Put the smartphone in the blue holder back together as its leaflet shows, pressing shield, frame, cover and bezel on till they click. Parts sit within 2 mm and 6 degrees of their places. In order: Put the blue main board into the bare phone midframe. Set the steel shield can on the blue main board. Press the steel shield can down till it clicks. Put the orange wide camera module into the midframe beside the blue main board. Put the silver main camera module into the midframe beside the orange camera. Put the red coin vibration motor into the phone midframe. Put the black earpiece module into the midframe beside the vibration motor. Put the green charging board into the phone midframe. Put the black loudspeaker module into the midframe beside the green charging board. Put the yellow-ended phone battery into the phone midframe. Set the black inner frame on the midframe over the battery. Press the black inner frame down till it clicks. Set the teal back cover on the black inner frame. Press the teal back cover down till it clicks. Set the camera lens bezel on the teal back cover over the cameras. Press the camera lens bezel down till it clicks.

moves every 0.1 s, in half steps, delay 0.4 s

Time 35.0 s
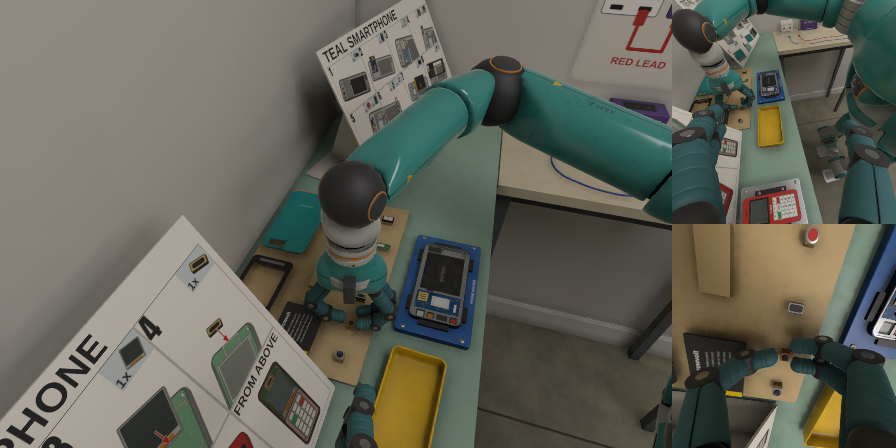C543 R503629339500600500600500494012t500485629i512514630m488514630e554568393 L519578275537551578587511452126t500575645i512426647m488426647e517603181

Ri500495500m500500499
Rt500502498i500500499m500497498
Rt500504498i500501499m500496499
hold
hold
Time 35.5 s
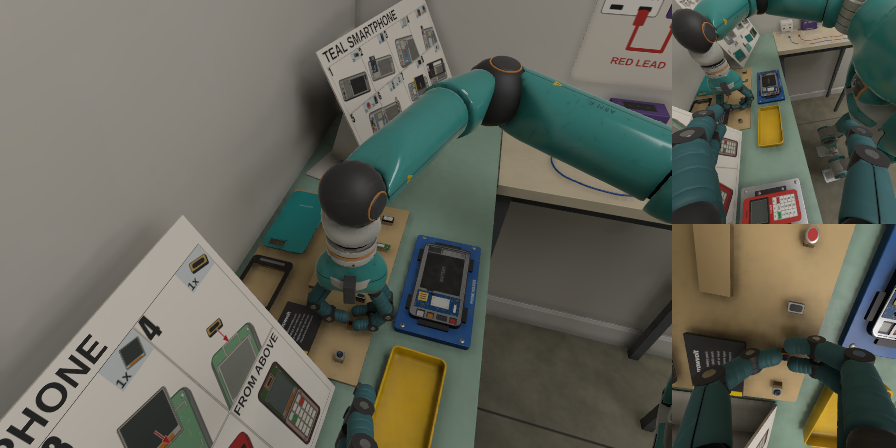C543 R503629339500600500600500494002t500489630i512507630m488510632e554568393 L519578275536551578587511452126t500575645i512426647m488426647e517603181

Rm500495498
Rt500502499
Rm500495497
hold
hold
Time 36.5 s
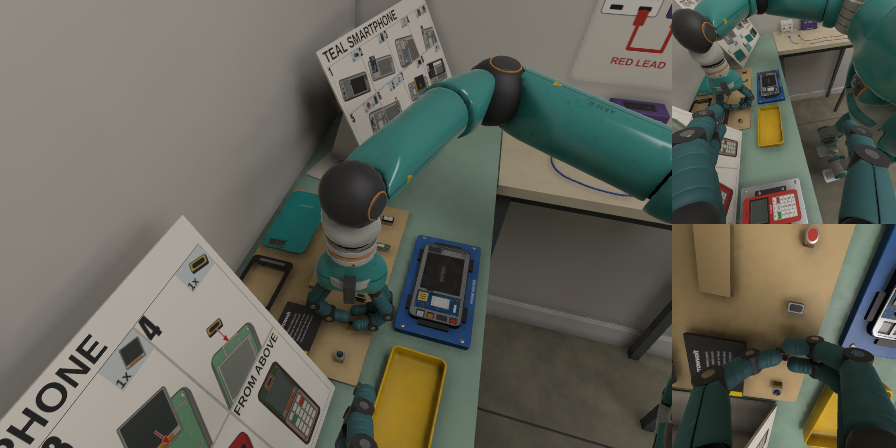C543 R503629339500600500600500494002t500489630i512506630m488510632e554568393 L519578275537551578587511452126t500575645i512426647m488426647e517603181

R592480511500504500500e553478543
R600496514e559486546
R594510512500502498500e555494541
R567522509500502498500
R539524506500502498500
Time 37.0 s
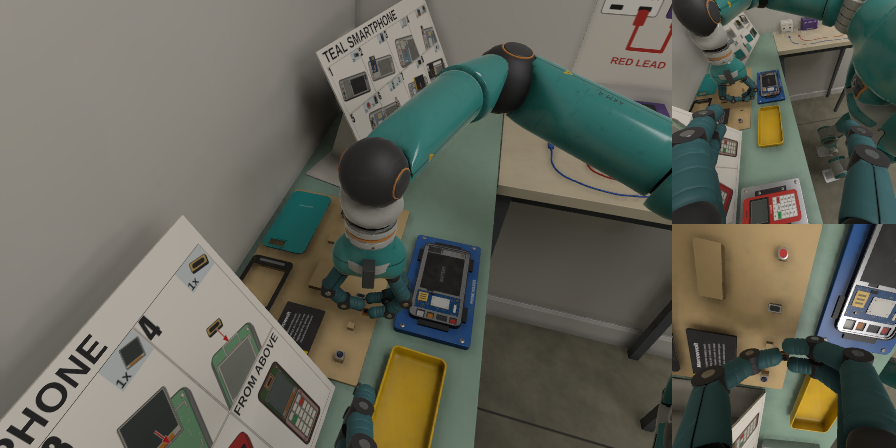C543 R510622339500600500600500494002t500489630i512506630m488510631e559563397 L519578275537551578587511452126t500575645i512426647m488426647e517603181

R516516502
hold
hold
hold
hold
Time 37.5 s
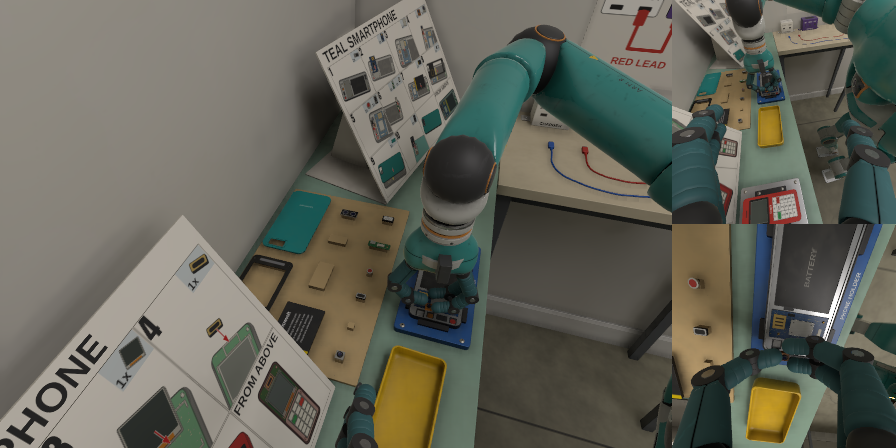C543 R531625342500600500600500491002t500489630i512506630m488510631e571562406 L519578275537551578587511452126t500575645i512426647m488426647e517603181

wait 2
R500506500500502500500
R500510500500504500500
R500514500
R500512500
R500508500
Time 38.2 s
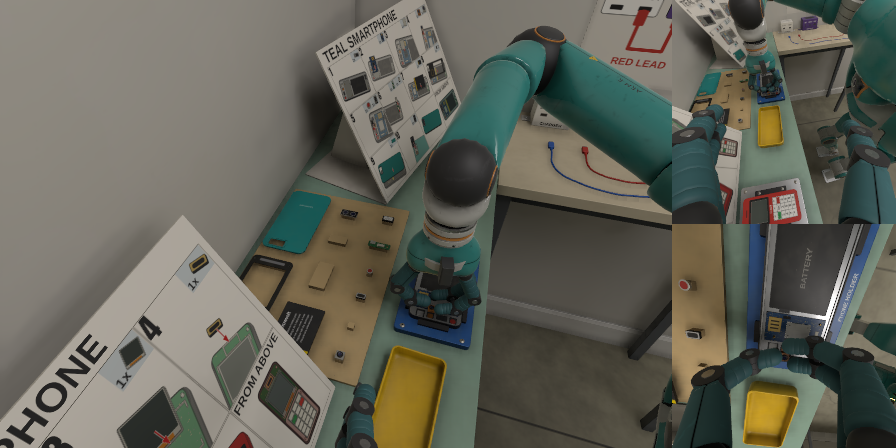C543 R531625342500600500600500491002t500489630i512506630m488510631e571563406 L519578275537551578587511452126t500575645i512426647m488426647e517603181

Rt500502499m500496498
Rt500501500m500499499
Rt500499500i500501500m500501500
Rt500498500i500503500m500502500
Rt500496500i500504500m500504500
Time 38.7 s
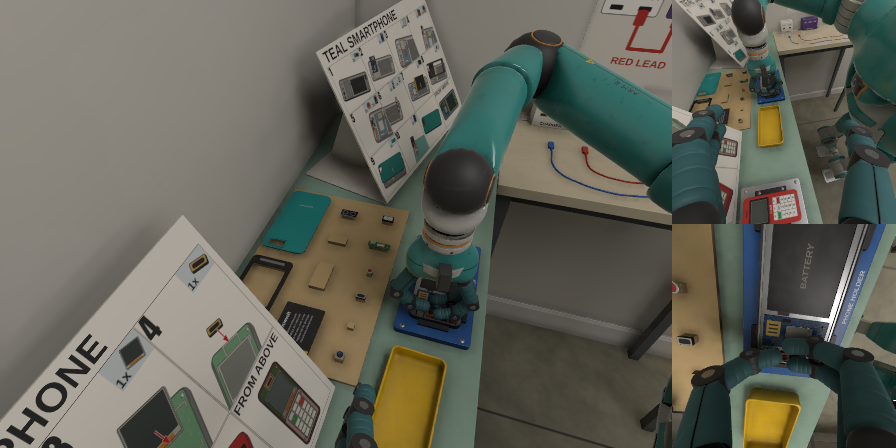C543 R531628342501600500599500489002t500489630i512506630m488510631e571564406 L519578275536551578587511452126t500575645i512426647m488426647e517603181

Rt500496500i500506501m500504500
Ri500505501
Ri500504501
Rm500500499
hold
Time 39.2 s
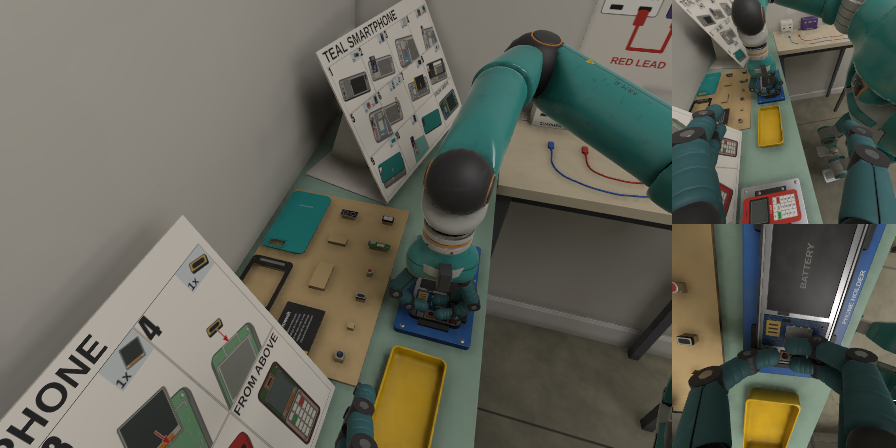C543 R531628342500600500599500489007t500487630i512509630m488513631e571564406 L519578275536551578587511452126t500575645i512426647m488426647e517603181

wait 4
R498486498
R489472495t500499499i500502500m500501500
R456466479
R422472462t500499500i500501500m500501500
R404482452500498500500
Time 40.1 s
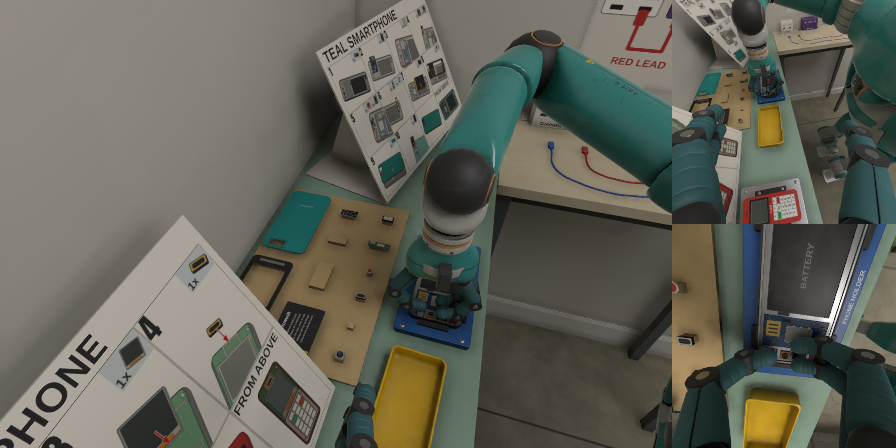C543 R532628342501600500599499489012t500485630i512514631m488514630e571564406 L519578275537551578587511452126t500575645i512426647m488426647e517603181

R404494452e431500435
R411506455500498502500
R422516462500498502500
R445522474500498502500
R468526485
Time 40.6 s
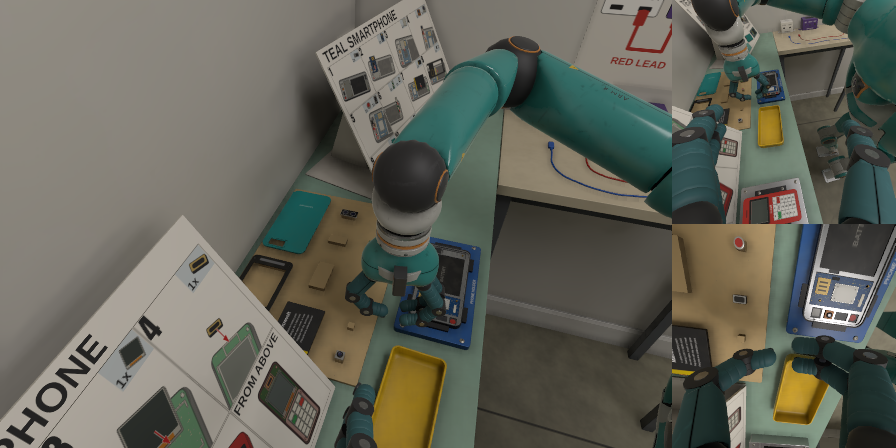C543 R514621334501600500600499490015t500483630i512516631m488515630e559563397 L519578275536551578587511452126t500575645i512426647m488426647e517603181

R487518495
R498506498
R500500500
hold
hold
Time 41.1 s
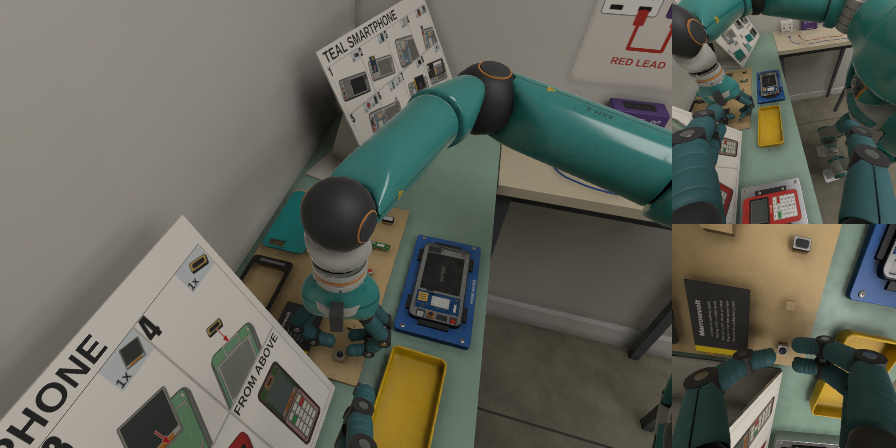C543 R499626326501600501600499492015t500483630i512516631m488515630e547566384 L519578275536551578587511452126t500575645i512426647m488426647e516603181

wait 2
R500506500
R498512500500502500500
R498514500
R500514502500502500500
hold
R500502500
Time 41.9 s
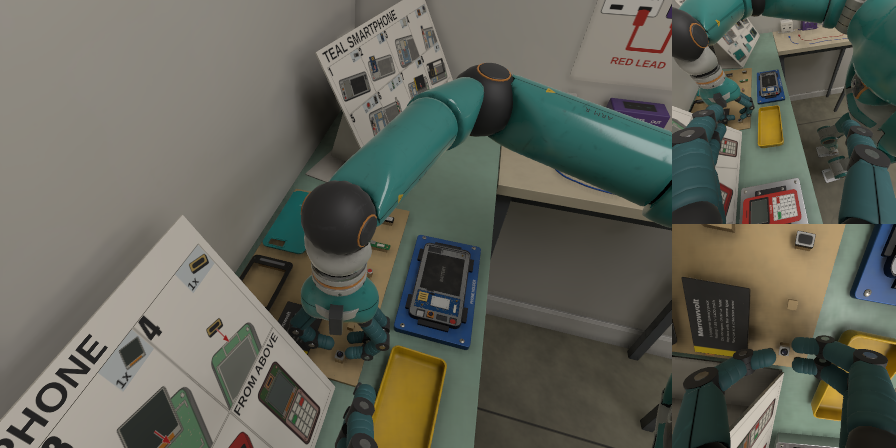C543 R499627326500600500600500491015t500483630i512516631m488515630e547566384 L519578275536551578587511452126t500575645i512426647m488426647e516603181

hold
Rt500506500i500495500m500495500
hold
Ri500495500m500495500
Rt500504500i500495500m500495500
Rt500499500i500495500m500499500
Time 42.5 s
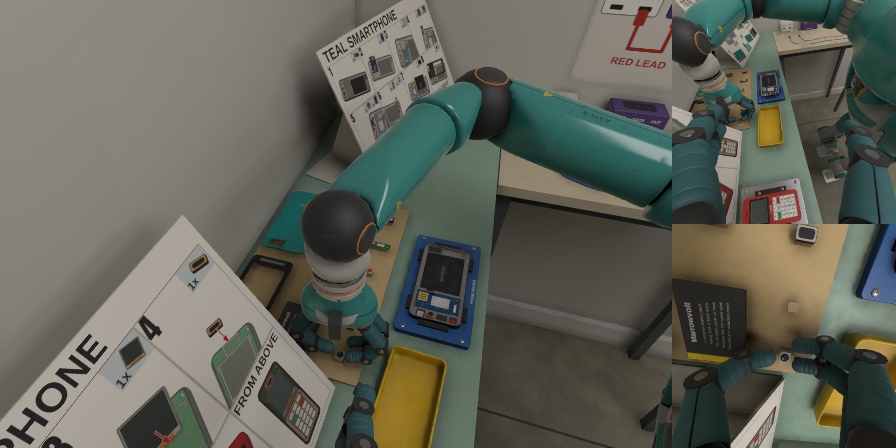C543 R499629326500600500600500490015t500484630i512515631m488515630e547568384 L519578275537551578587511452126t500575645i512426647m488426647e516603181

Ri500495500m500500499
Rt500501498i500500499m500498498
Rt500504498i500500499m500496499
Rm500496499
hold
